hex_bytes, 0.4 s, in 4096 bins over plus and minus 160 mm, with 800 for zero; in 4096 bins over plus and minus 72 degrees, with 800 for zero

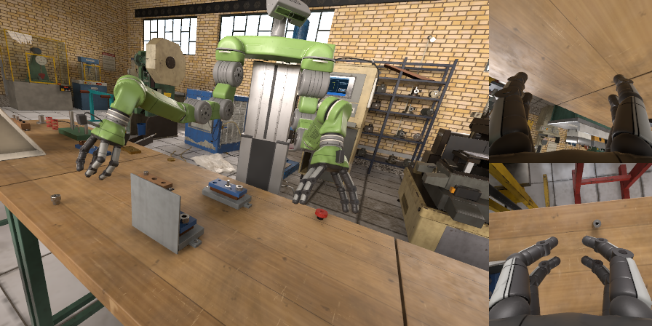R -397 266 583, -27 89 -38, -81 0 58, 36, tips 18 -26 146, 18 26 147, -18 26 146, -18 -25 146. L 244 245 509, -4 88 -47, 98 13 15, 126, tips 18 75 147, 18 -75 147, -18 -74 147, -18 74 146. Base. Camera 375, 4 30 95, 99 -13 0

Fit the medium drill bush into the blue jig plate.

AAEAE0A7378F8268D5B7B8008008008008008008008008008008008008017FB7FF800800800000800800800800800800800800800800800800800800800
